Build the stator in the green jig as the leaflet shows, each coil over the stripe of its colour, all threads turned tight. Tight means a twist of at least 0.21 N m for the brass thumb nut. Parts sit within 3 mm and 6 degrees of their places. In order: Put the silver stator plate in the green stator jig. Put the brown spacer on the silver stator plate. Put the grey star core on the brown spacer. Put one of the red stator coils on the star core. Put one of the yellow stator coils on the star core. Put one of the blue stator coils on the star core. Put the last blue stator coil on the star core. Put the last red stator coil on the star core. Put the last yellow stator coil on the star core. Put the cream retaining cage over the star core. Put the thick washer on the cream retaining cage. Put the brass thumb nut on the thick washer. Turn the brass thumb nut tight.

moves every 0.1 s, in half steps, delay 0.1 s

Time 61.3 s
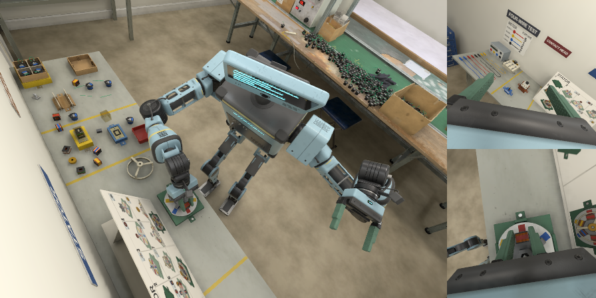C552 R516732343530589464423500436029e470699431 L623646297456532416410479539110e691692344

R487436505500508500500
R464428511499520498500
R439432520497534499500
R422450526497542499500
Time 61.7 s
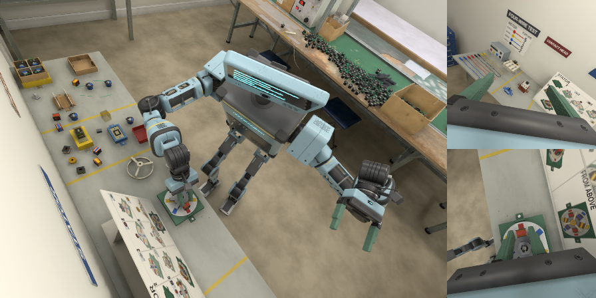C552 R514721344528589463420500440029e467693432 L623646297456532416410479539110e691692344

R413464529497544499500
R408484535497540499500
R407496538497536499500
R407504538500534500500e472496563
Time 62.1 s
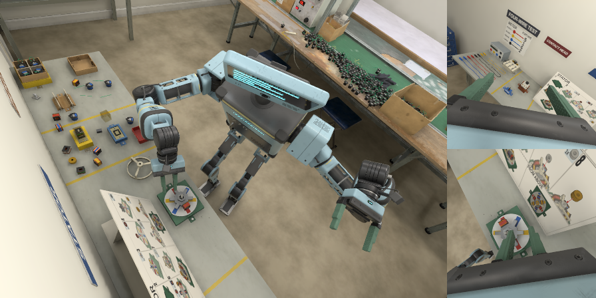C552 R494710351514587453404500472029e459689444 L623646297456532416410479539110e691692344

R408508540500532500500e476498564
R410512539498530501500e480500562
R410516539498528501500
R408518540500530500500
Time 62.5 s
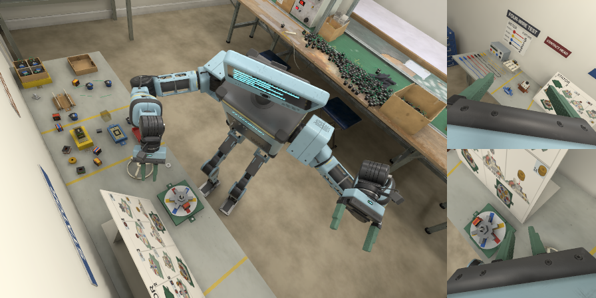C552 R474712360502587450400500496029e454689458 L623646297456532416410479539110e691692344

R408520540498530501504
R410522539498530501500
R410522539498530501507
R409520537498530501500
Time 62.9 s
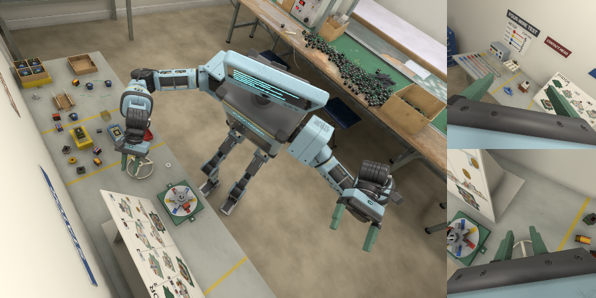C552 R453716369491586450402500519033e452690470 L623646297456532416410479539110e691692344

R409522537498530501505
R412524538498532501500
R414524538496530501504
R424522532497526503500
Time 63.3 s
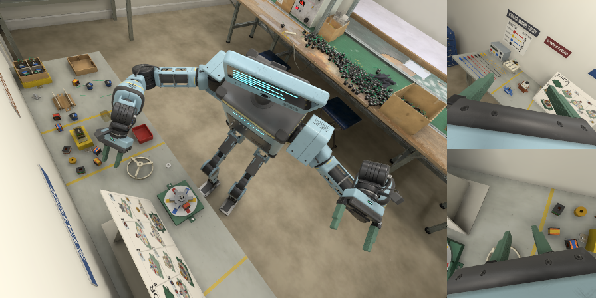C552 R434721378479585452409501542043e452691479 L623646297456532416410479539110e691692344

R437518525499522503500e499496515
R452514520498518501500
R467510514498512501503
R482506509501508502500
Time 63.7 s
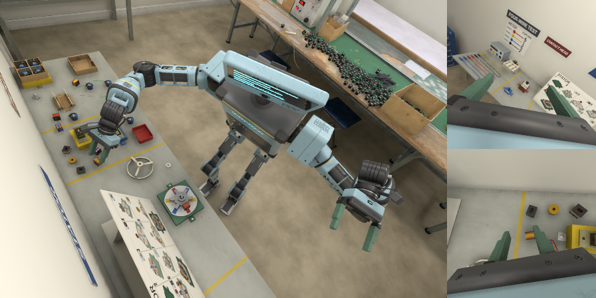C552 R419725384470584455418501557047e452691483 L623646297456532416410479539110e691692344

R489502504
hold
hold
R500500500
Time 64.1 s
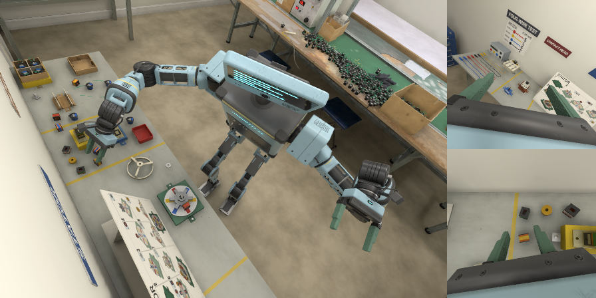C552 R416726385468584456420500559050e452692483 L623646297456532416410479539110e691692344

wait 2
R500510500500500500492
R502520499500500500485
R502532499
R502540499
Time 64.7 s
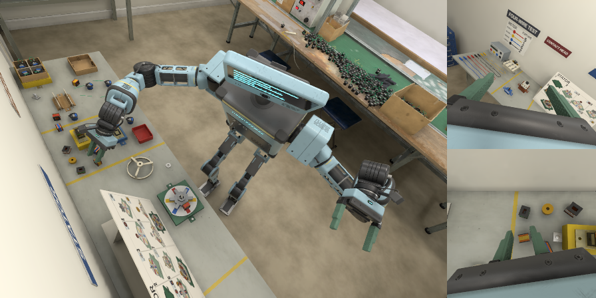C552 R416729385467584456420500560035e452692483 L623646297456532416410479539110e691692344

R500540500
R500532500
R500522500
R500510500
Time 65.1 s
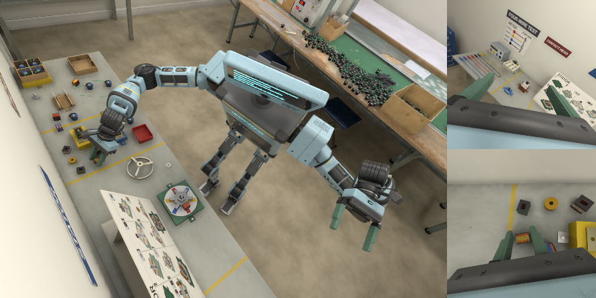C552 R417737385468584456420500559035e453695484 L623646297456532416410479539110e691692344

R500504500
hold
hold
R500500500499502498465
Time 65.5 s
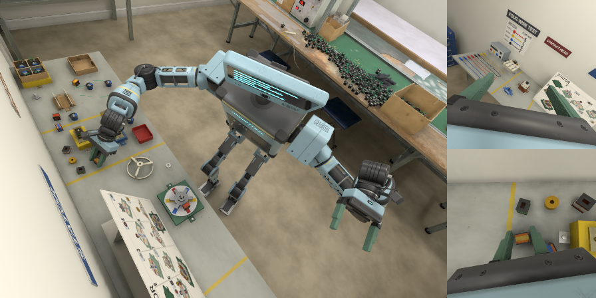C552 R416738385467584456420500559035e453696484 L623646297456532416410479539110e691692344

hold
R500500500500500500500
hold
R502494499
R500482500
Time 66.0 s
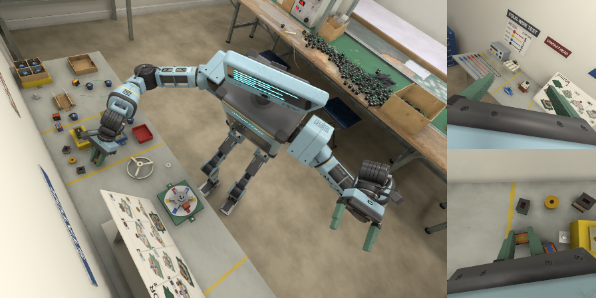C552 R416738385468584456420500560025e453696484 L623646297456532416410479539110e691692344

R500468500
R501454502
R500452500
R500464500
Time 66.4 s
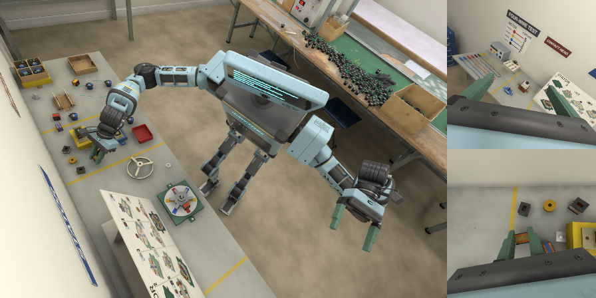C552 R417731385468584456420500560025e452694484 L623646297456532416410479539110e691692344

R500478500
R500490500
hold
hold
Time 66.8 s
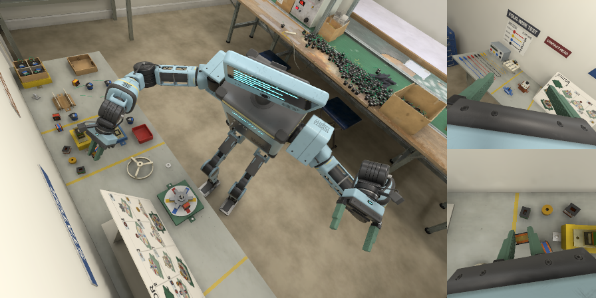C552 R417726385468584456420500560025e452692483 L623646297456532416410479539110e691692344

R503488497500502500500
R512478491500504500500
R530468478502510499500
R551464465504518499500
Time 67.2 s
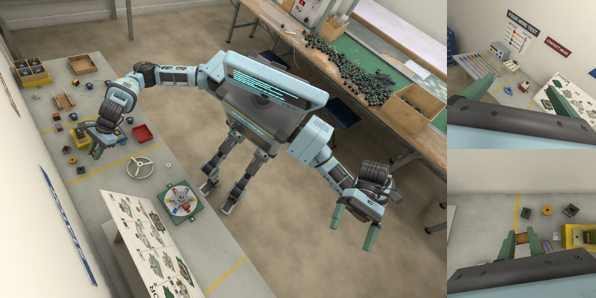C552 R418724384467584457421500561025e452691482 L623646297456532416410479539110e691692344

R568464452504524499500e502488434
R577468442502528499500e507488419
R579470437500528500500
R579474437500528500500
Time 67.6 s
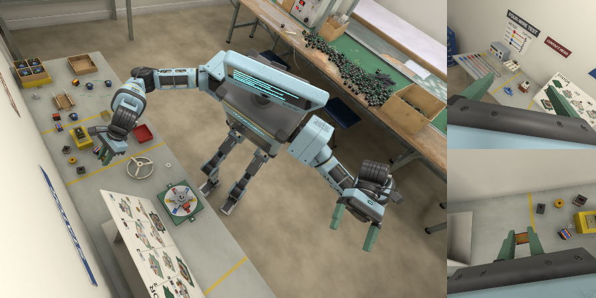C552 R431716374461585464432500574025e452689468 L623646297456532416410479539110e691692344

R580476439500530500500
R581482443500528500500
R589494451498526501500e535484415
R596506461499526503500e533468426
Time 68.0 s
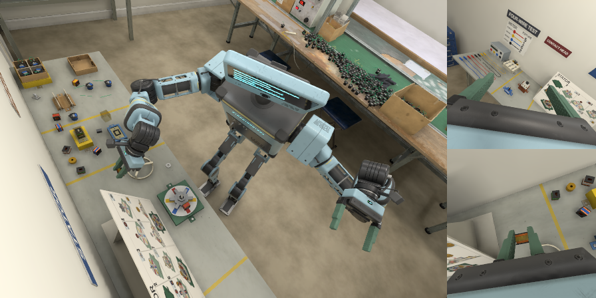C552 R449711361454585474450500587025e458688446 L623646297456533416410479539110e691692344

R599518473501524502500e532458435
R599524479500522500500e537458438
R598528484500522500500e539460443
R597530486500522500500e547460441
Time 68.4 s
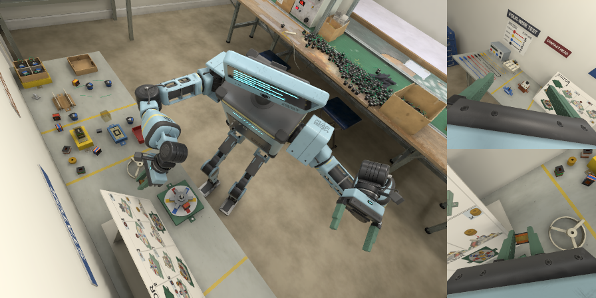C552 R471714353449584482467500594025e465680431 L623646297456532416410479539110e691692344

R586528490500520500500e547466447
R572524493500516500500e541470460
R556522495500512500500e535476468
R539514497500508500500e529478475
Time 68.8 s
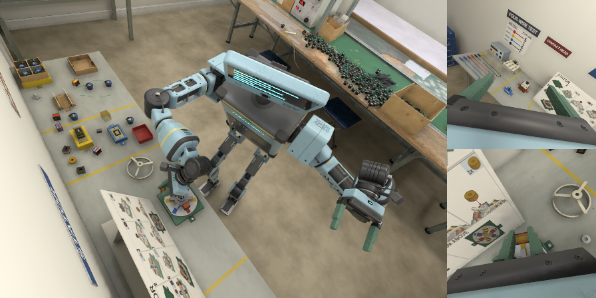C552 R490720351446584490481499598025e476672419 L623646297456533416410479539110e691692344

R523508498e517480488
R513504500499502498500e507488495
R506500500e502494499
R503502501500500500500
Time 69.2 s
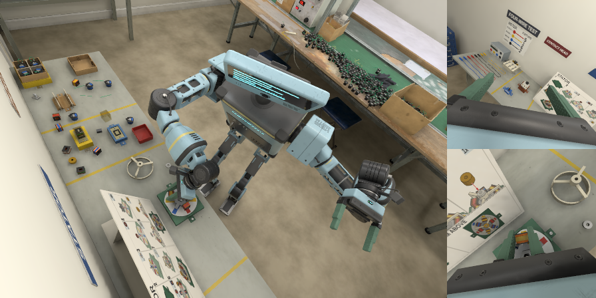C552 R496722350446584492486500599025e480668416 L623646297456532416410479539110e691692344

hold
hold
hold
R490502497
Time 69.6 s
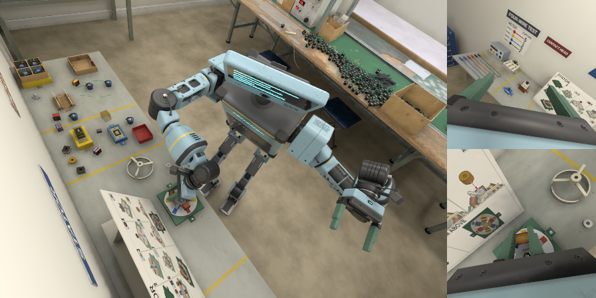C552 R496723350446584492486500599025e480668416 L623646297456532416410479539110e691692344

R482506496
R477520495
R479534495
R486538497
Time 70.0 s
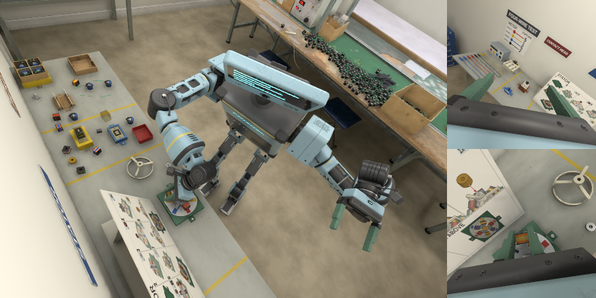C552 R493725350446584492486500599025e479669416 L623646297456532416410479539110e691692344

R496534499
R500520500
R502510499
R506504500
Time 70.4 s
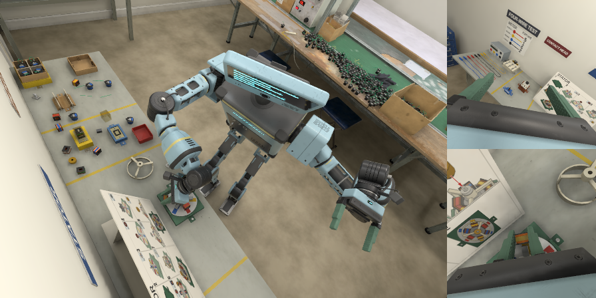C552 R491732349446584492486500599025e479673417 L623646297456533416410479539110e691692344

R511502502
R518500504
R520498503
R520498503
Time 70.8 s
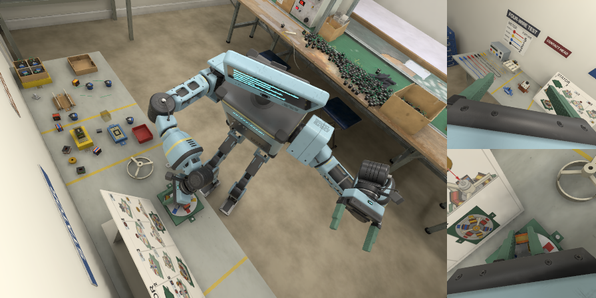C552 R493732349446584492486500599025e479674416 L623646297456532416410479539110e691692344

R518500504500498500500
R513500502
R506500500
hold
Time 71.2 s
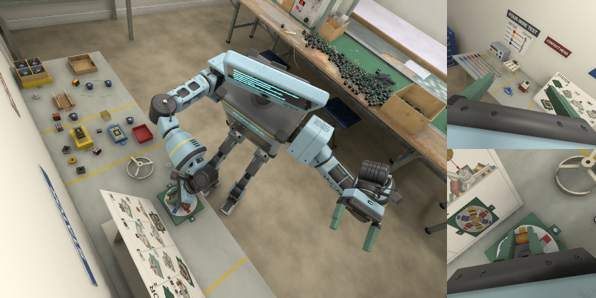C552 R497732350446584491485500599025e481674415 L623646297456532416410479539110e691692344

hold
hold
R502500499500500500510
R502500499500500500504
R500492500
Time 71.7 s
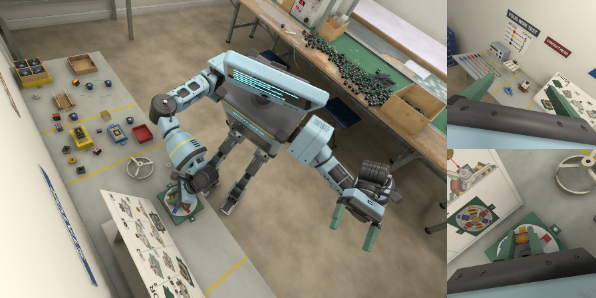C552 R497732350446584492485500599032e481674415 L623646297456532416410479539110e691692344

R498480501
R491464505500502500500
R479448512e485460516
R455450523500506500500e474446528
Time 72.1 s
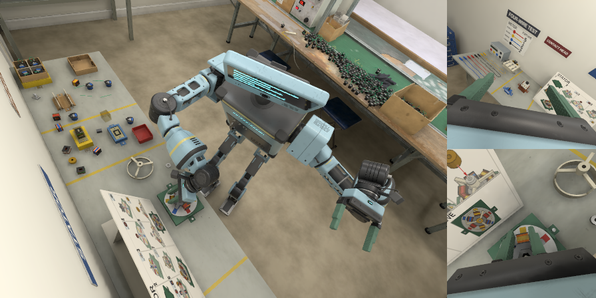C552 R497728350446584492485500599029e480672415 L623646297456532416410479539110e691692344

R426470535499510498500e457462545
R408492546501512497500e446482558
R403504550501514497500
R405504549500514500500
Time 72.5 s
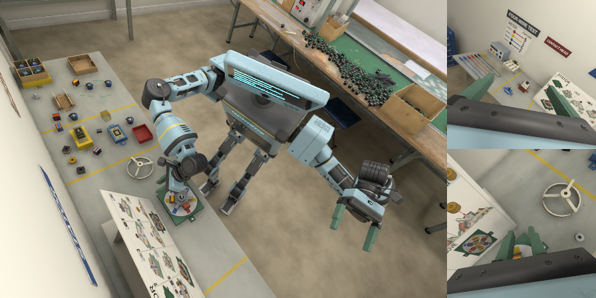C552 R482721358446584495491500600029e471663425 L623646297456532416410479539110e691692344

R408502550500514500500
R408500552500516500500
R407496555500516500500
R410494556500518500500
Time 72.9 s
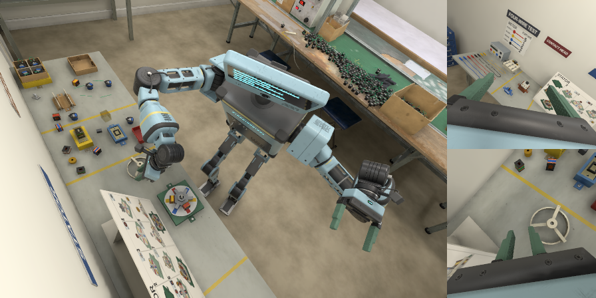C552 R462721369447584501503500600029e461664439 L623646297456532416410479539110e691692344

R410492556501518502500e472496559
R410494558501518502503e480492556
R410498558501520502500
R410504558501522502507
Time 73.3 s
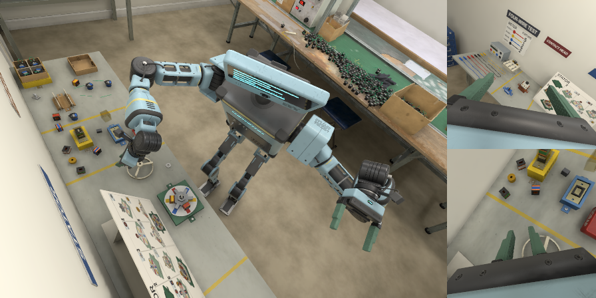C552 R442720382447584508516500599031e455664452 L623646297456532416410479539110e691692344

R410512558500522500500
R417516553500520500507
R427518545501518502500
R443518536501516502504
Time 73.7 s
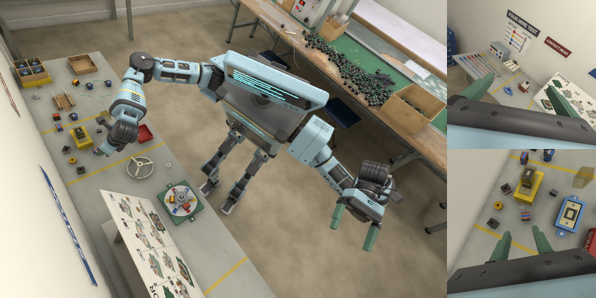C552 R422722395449584517532500595045e452666462 L623646297456532416410479539110e691692344

R458516526500512500500
R474512516500508500500
R486506509500504500500
R493502505500502500500
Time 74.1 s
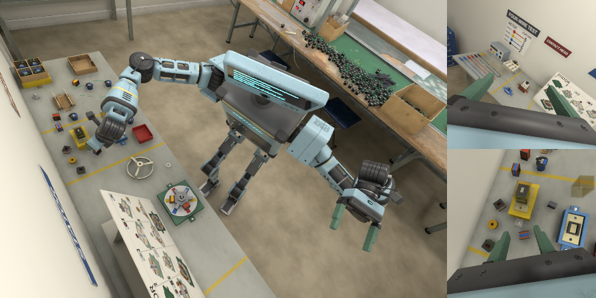C552 R412726401451584522541500591049e452669464 L623646297456532416410479539110e691692344

hold
Re501490497
hold
hold
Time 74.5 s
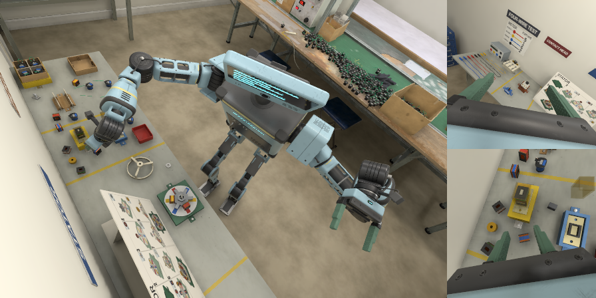C552 R411726402451584523542500591049e452668464 L623646297456532416410479539110e691692344

hold
hold
R500510500500500500492
R500520500500500500486
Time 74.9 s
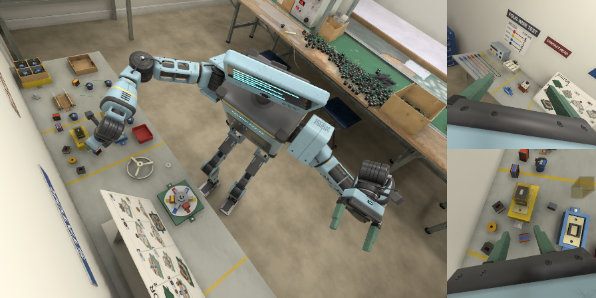C552 R412726402451584523542500591047e452668464 L623646297456532416410479539110e691692344

R499532498
R499540498
R502542499
R500534500
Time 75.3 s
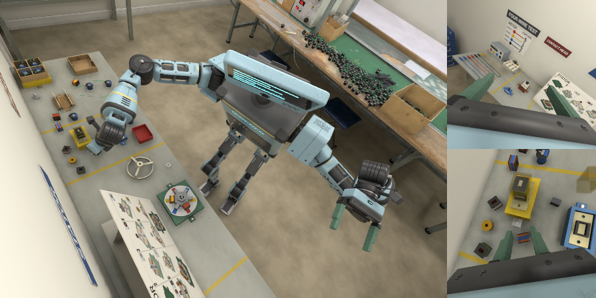C552 R411734402451584523542500591035e452671463 L623646297456532416410479539110e691692344

R500520500
R500510500
hold
hold
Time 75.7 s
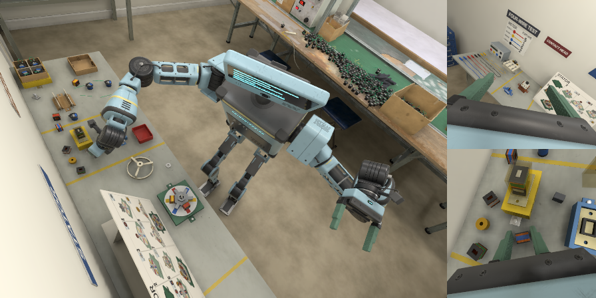C552 R412738402451584523542500591035e452673463 L623646297456532416410479539110e691692344

R501500502500500500465
hold
hold
hold
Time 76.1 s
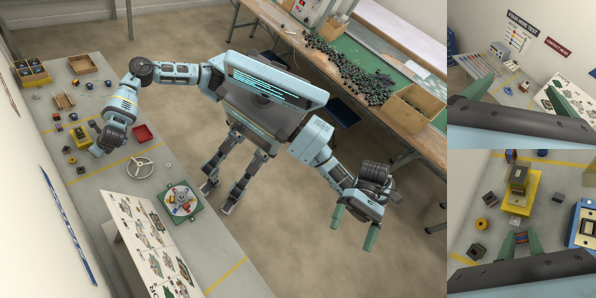C552 R412738402451584523542500591025e452673463 L623646297456532416410479539110e691692344

R500498500
R500488500
R500476500
R500462500
R500452500
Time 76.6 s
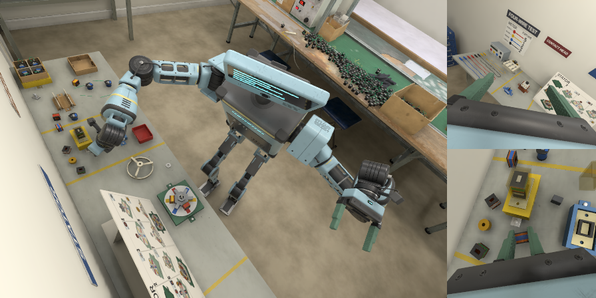C552 R412734402451584523542500591025e452672463 L623646297456532416410479539110e691692344

R499458498
R500472500
R500484500
R500492500
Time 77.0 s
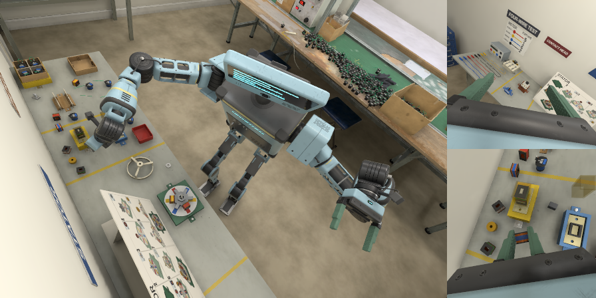C552 R412726402451584523542500591025e452669464 L623646297456532416410479539110e691692344

hold
hold
hold
R507492495500496500500
R516482490500492500500
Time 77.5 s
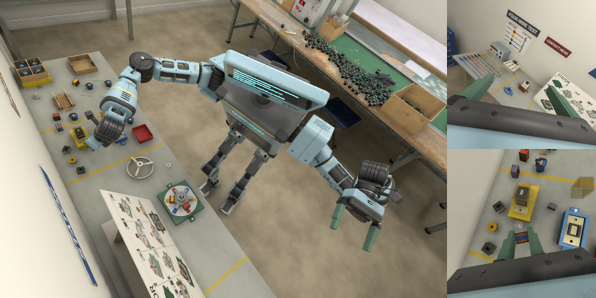C552 R412726402451584523542500591025e452668464 L623646297456532416410479539110e691692344

R535474479500486500500
R555474465500476500500
R572474453500468500500e505480490 Le500498500
R581478447500464500500e507478483
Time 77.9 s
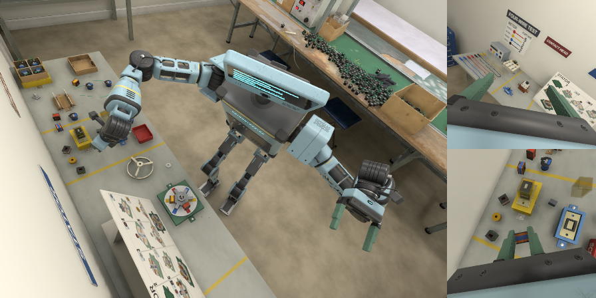C552 R419721397448584517531500595025e452666464 L623646297456532416410479539110e691692344

R585482446500462500500e507484478
R585484446500460500500e507488478
R585484446500458500500e508488476
R587486445500458500500e511486471
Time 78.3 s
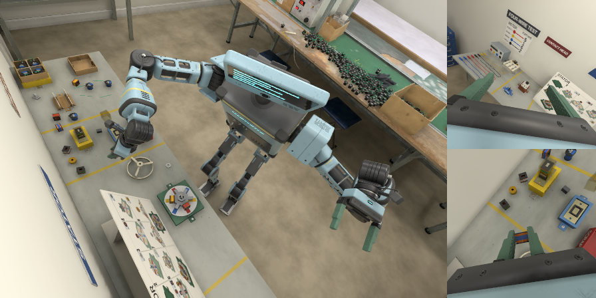C552 R437717385445584501502500600025e454662460 L623646297456532416410479539110e691692344

R587488445499460498500
R586488444499458498500
R584492444500456500500
R587494445500456500500
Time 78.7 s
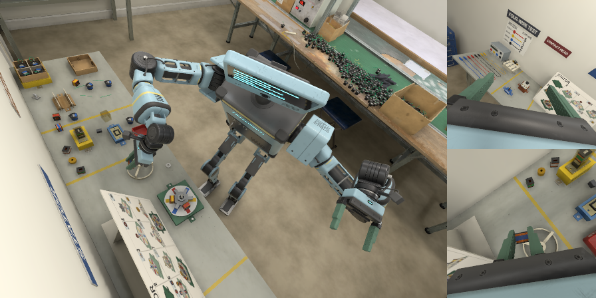C552 R456714373448584484470500596025e456660452 L623646297456532416410479539110e691692344

R586500444500456500500e519492459
R584506444500456500500
R584510444500456500500
R585516446500456500500
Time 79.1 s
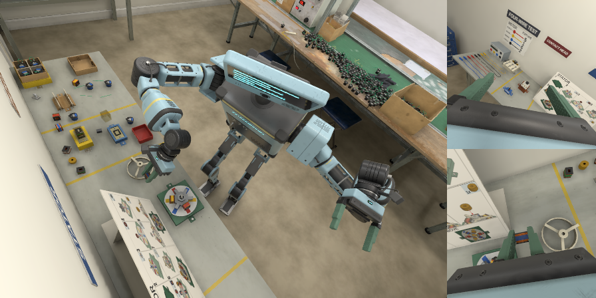C552 R475714360456584467440500580025e460659443 L623646297456533416410479539110e691692344

R583522447500456500500e523510458
R579524448499458498500e524510460
R570524453499462498500
R558522460498468501500
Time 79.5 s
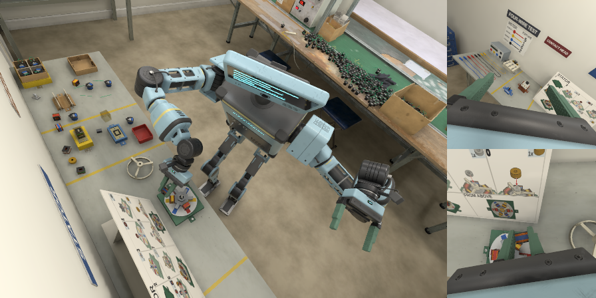C552 R493718348469584455417499556025e465661434 L623646297456533416410479539110e691692344

R543518472498476501500
R531514480500482500500
R519508487499488498500
R509504495
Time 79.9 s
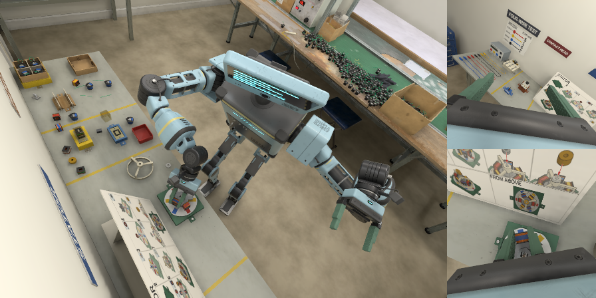C552 R504722341478584450408499538025e468665428 L623646297456532416410479539110e691692344

R502500499500498500500
R502500499
hold
hold
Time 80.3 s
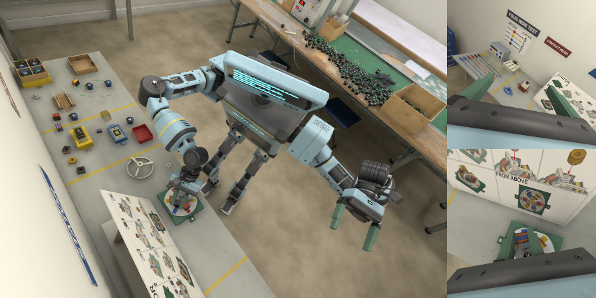C552 R505723340480584449407500536025e469665428 L623646297456532416410479539110e691692344

hold
R495502491
R491506482
R492520477
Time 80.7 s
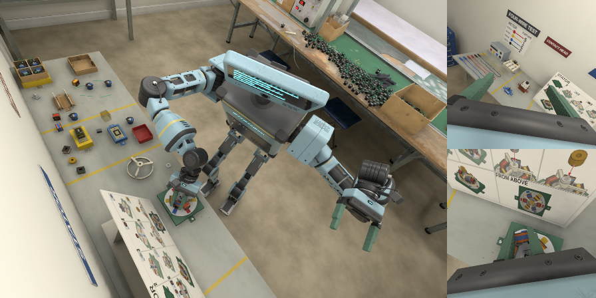C552 R504723338480584449407500536025e469666427 L623646297456532416410479539110e691692344

R493532479
R495536487e509512488
R499532496e504510494
R500520500
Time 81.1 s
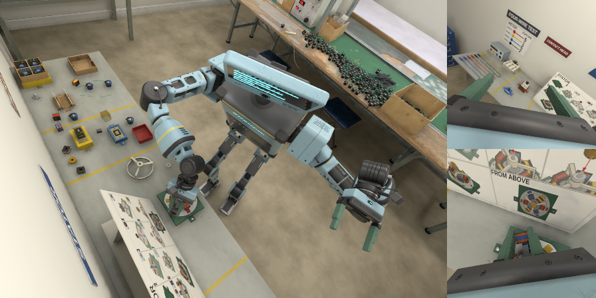C552 R503730335480584449407500536025e471669425 L623646297456532416410479539110e691692344

R501512502
R502504506
R504500511
R506500517
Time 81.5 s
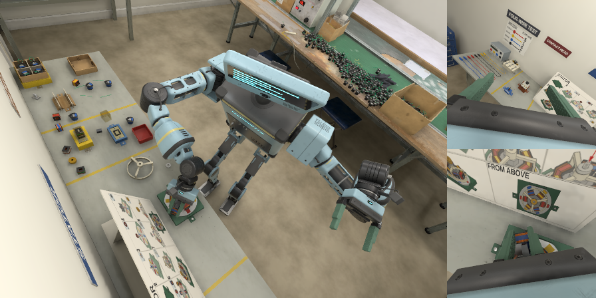C552 R503732336480584449407500536025e471670425 L623646297456532416410479539110e691692344

R507500519
R507500521
R507498519
R504500511
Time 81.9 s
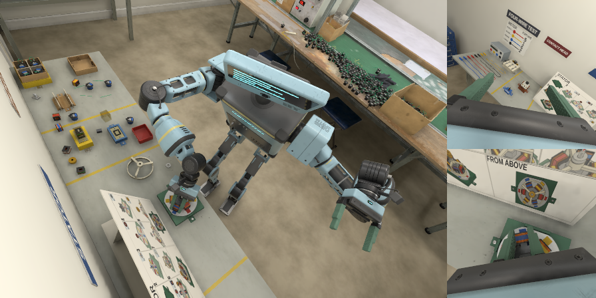C552 R505732340480584449407500536025e469670427 L623646297456532416410479539110e691692344

R502500506
hold
hold
hold
R500500500500500500510
